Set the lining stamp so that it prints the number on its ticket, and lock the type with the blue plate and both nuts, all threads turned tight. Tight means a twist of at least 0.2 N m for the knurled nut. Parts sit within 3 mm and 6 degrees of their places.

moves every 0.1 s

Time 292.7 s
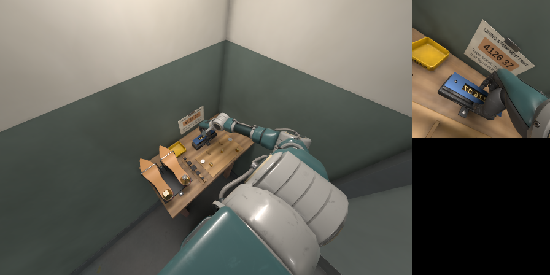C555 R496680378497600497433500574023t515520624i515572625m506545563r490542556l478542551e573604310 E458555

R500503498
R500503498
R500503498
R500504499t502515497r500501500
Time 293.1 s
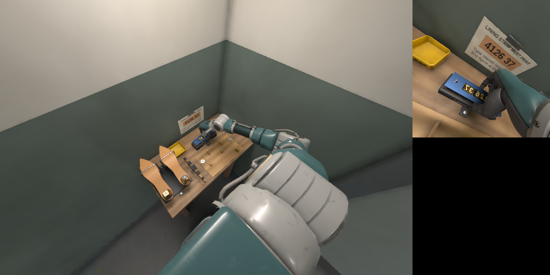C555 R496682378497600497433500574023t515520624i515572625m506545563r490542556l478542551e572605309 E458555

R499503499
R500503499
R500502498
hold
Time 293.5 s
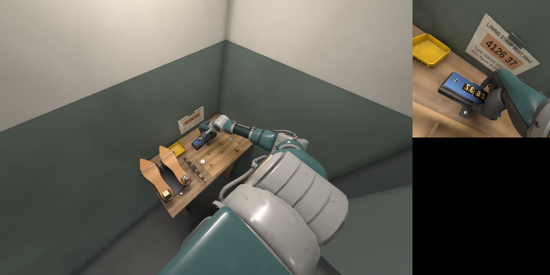C555 R496683378497600497433500574023t515520624i515572625m506545563r490543556l478542551e571606309 E458555

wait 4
R500500498
hold
hold
Rt501510498i501490498
Rt500502500i500498500
Rt500499500i500501500
Rt500499500i500501500
Rt500498500i500502500
Rt500498500i500502500
Rt500494500i500507500m500499503r500499502l500499501
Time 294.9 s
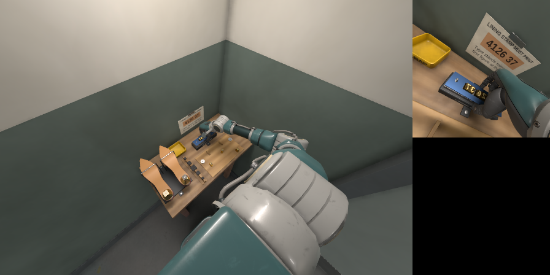C555 R496683378497600497433500574027t515517624i515575626m506545563r490543556l478542551e571606309 E458555

Rm500499506r500499504l500499504
Rm500500506l500499503
Rm500500506r500499506l501499505
R499498498500500499500m500500505
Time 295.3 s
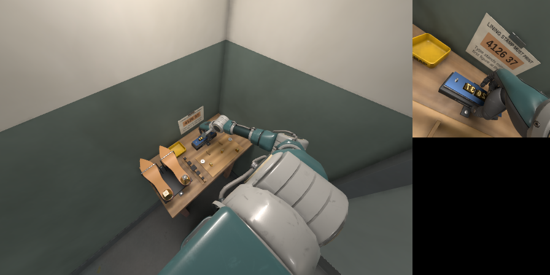C555 R496683378497600497433500574035t515512624i515581626m506544570r490541561l478540555e571606309 E458555

R499494498502500498500m500500504r500499505l501499504
R499489498503500497500r500500502l500500502
R500483496r500500501
R499480492t500502500i500499500m500500501l500500501
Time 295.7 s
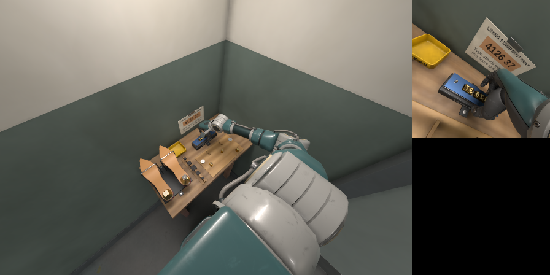C555 R496680377500600500433500574035t515512624i515581626m506544574r490541565l478539559e573605309 E458555

R499484481t501506500i501494500m500500499l501500500
R498491468t500503500i500497500m500500501r500500501l501500500
R497496456t500504500i500496500m500499500
R496498449500499500500t500499500i500499500m500500501
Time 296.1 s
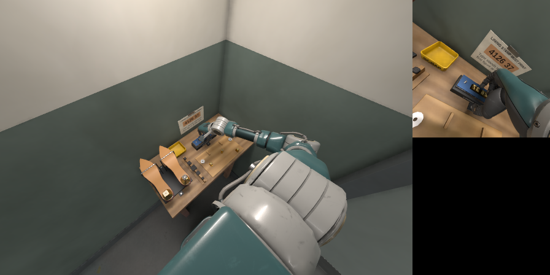C555 R495675366500600500433500574029t515516624i515577626m506543574r490540566l479539559e579603305 E458555

R496500446t500501500i500498500
R496502447t500506499i500493499m500500499r500500499l500500499
R496506450t500503500i500497500m499500500r500499500l500500501
R497510456i500498500m499500500
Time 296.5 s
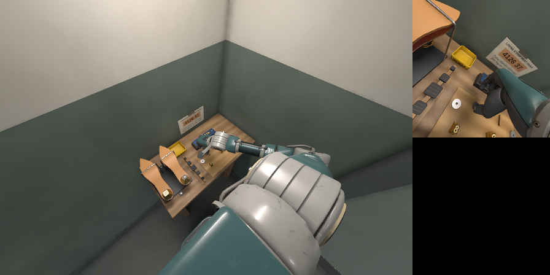C555 R494676345500600500433500574022t515520624i515572625m506543574r490540566l479539559e583607294 E458555

R498514469t500505500i500494499m500500499r500500499l500500499
R499517483t500502500i500499500m501500500r500501500l500499500
R499515493i500502500
R499510498m500500501l500500501
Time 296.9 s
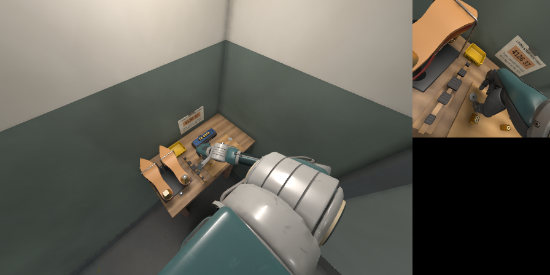C555 R493682337500600500433500574020t515522624i515571625m507543574r490540566l478539560e583611287 E458555

Ri500501500
R500501499
hold
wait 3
R499500500
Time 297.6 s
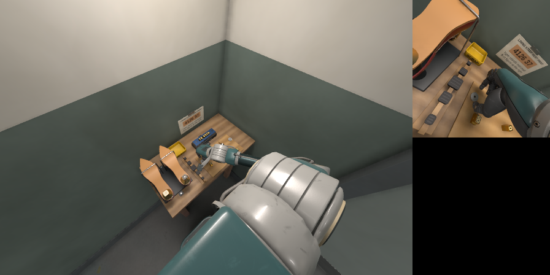C555 R493683337500600500433500574021t515522624i515572625m506543574r490541566l478539560e583612286 E458555

hold
hold
R500499499
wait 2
R500501500
R500503500
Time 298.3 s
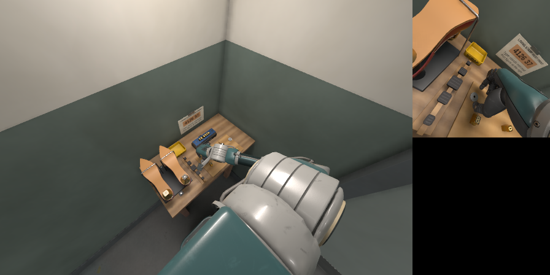C555 R494683337500600500433500574021t515522624i515572625m506543574r490541566l478539560e583612287 E458555

R500505500
R500505500
R500505499
R500505499
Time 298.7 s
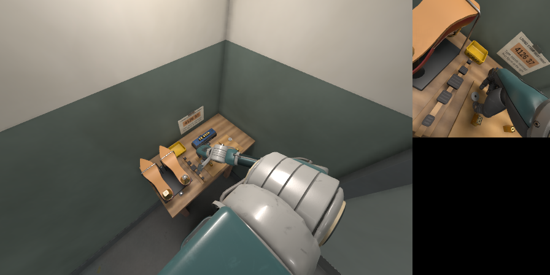C555 R494686337500600500433500574021t515522624i515572625m506543574r490541566l478539560e582612286 E458555

R500505499
R500505499
R500505499
R500505499
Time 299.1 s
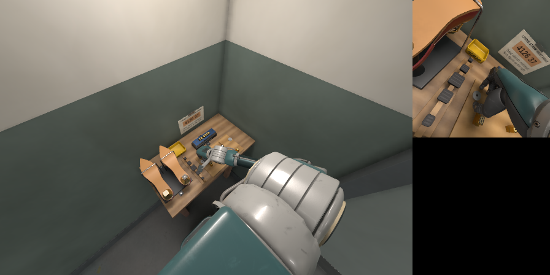C555 R494688337500600500433500574021t515522624i515572625m506543574r490541566l478539560e581613286 E458555

R499504499
R499504499
R500503499
R500503499
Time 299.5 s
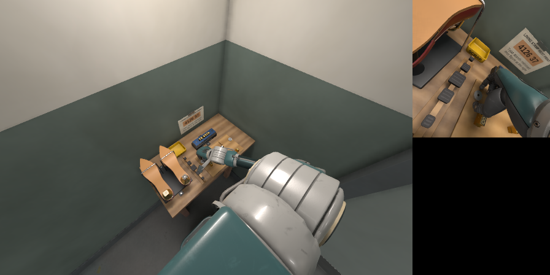C555 R494690338500600500433500574021t515522624i515572625m506543574r490541566l478539560e581614286 E458555

R500503499
R500504499
R500499499
hold
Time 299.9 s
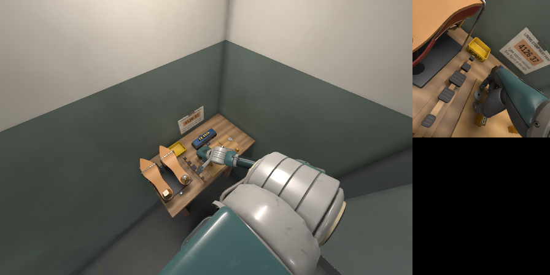C555 R494690338500600500433500574021t515522624i515572625m506543574r490541566l478539560e581614286 E458555

hold
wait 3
Rt500503500i500498500
Rt500504500i500496500
Rt500504500i500496500
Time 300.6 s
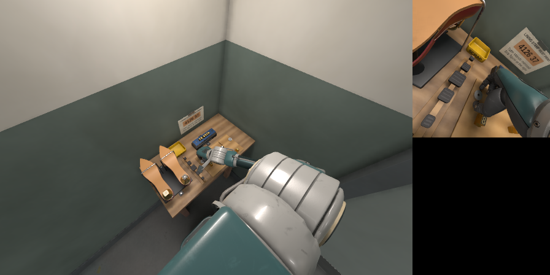C555 R494690338500600500433500574018t515524624i515570625m506543574r490541566l478539560e581614285 E458555

Rt500503500i500496500
Rt500503500i500496500
Rt500503500i500496500
Rt500503500i500496500
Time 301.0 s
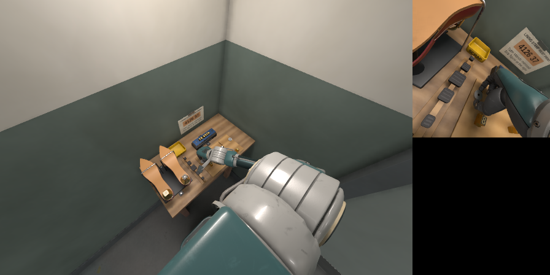C555 R494690338500600500433500574012t515527624i515566626m506543574r490541566l478539560e581614285 E458555

Rt499500500i500499500
Rt500504499i500495499m500500499r500500499l501500499
Rt501507498i501492498m500500497r500500497l501500497
hold
Rt501508498i501492498m500500497r500500497l501500497
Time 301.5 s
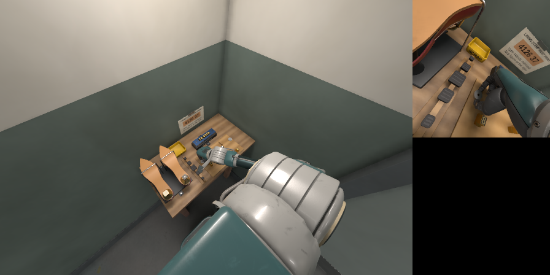C555 R494690338500600500433500574011t515528624i516564625m506543572r490541564l479539558e581614285 E458555

Ri501492498m500500497r500500497
Rm500500497r500500497l501500498
Rt500504500i500496499m500500497r500500497l500500498
R500499498i500495499m500500497
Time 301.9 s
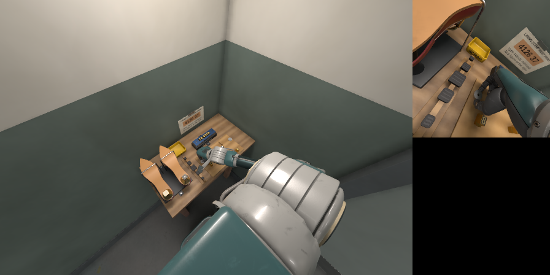C555 R494690338500600500433500574011t515528624i515564625m507543568r490540560l479539555e581614285 E458555

R499495498t500506499m500501498r500501498l500501499
R499490499t500507498i501494498l500501499
R500482499t500508498i501493498l500501499
R499476501
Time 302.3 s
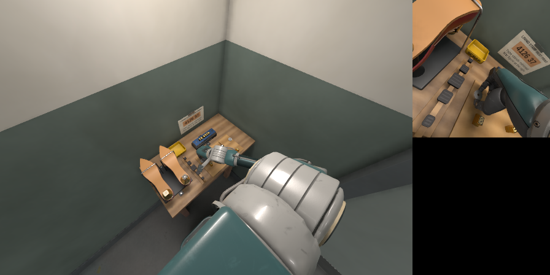C555 R494686337500600500433500574011t515529624i515564625m507544566r490541559l479540553e582613286 E458555

R496473509500500499500
R492474519
R488480531
R485488539
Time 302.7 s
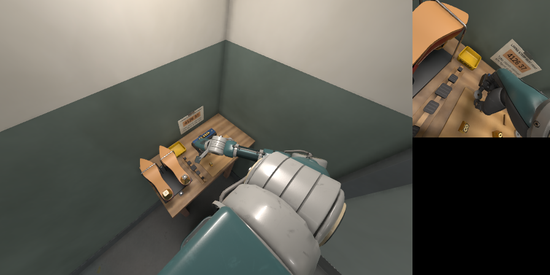C555 R491676345501600500433501574011t515529624i515564625m507544566r490541559l479540553e581610294 E458555

R483495543
R484498542
R486499535t501508498i501492498m500500499r499501499
R490498526t501510498i501491498m500500498l500501499
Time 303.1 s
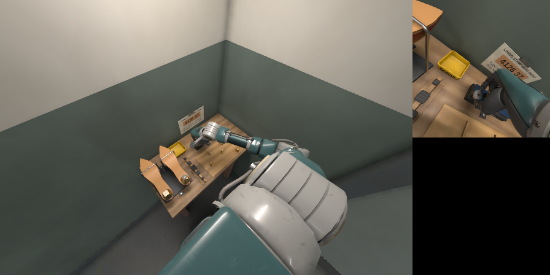C555 R485675362501600499432501574011t515529624i515564625m507544566r490542558l479540553e571611304 E458555

R495499513t501511497i502489497r500501498
R498500504t501506499i501493499
Rr500501500
R500500499m500500501r500500501
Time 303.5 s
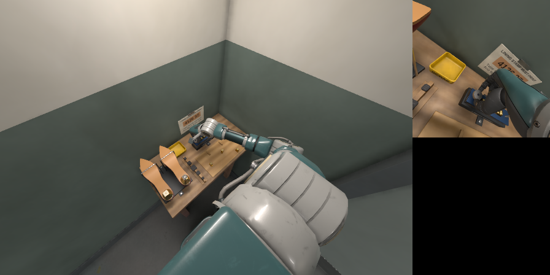C555 R483675366501600500432501574011t515529624i515564626m507544564r490543557l478541552e569611306 E458555

Ri501493498
hold
hold
hold
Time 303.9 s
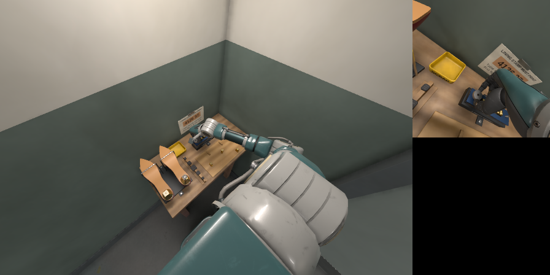C555 R483676366501600500432501574011t515528624i515564625m507544565r490542558l478541552e569611306 E458555

R500500499
R501500501
R501501502
R501501501
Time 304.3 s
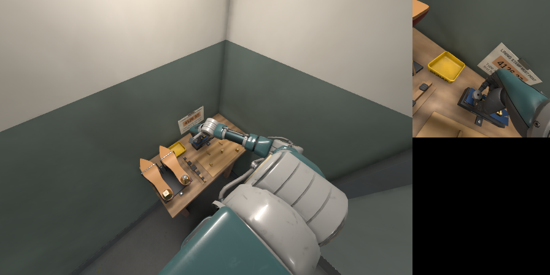C555 R483676367501600500432501574011t515528624i515564625m507544565r490542558l478541552e569611306 E458555

R500502499
R500502498
R500503498
R500503498
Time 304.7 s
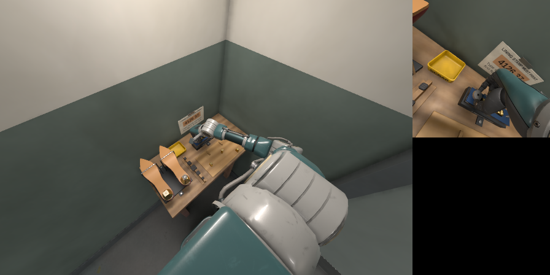C555 R483677367501600500432501574011t515528624i515564625m507544565r490542558l478541552e568611306 E458555

R500503499
R500503499
R499503499
R499503499
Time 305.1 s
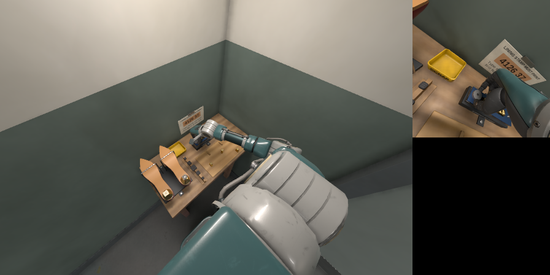C555 R483679367501600500433501574010t515528625i515563625m507544565r490542558l478541552e568612305 E458555

R499503499
R499503498t500509498l501499501
R500499499t501510497i501494498
Rt501511497i501493498m500501499r500500499l500500499
